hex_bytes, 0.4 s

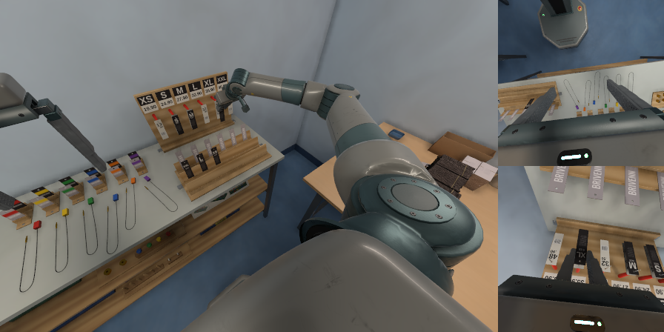R -138 441 777, -42 71 57, -81 0 -59, 27. L -354 248 179, 0 100 0, -80 0 -60, 128. Base. Camera 621, 0 75 66, 100 0 0

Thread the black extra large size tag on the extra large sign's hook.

7ED80780B800800800CDF800800800800800800000800800800
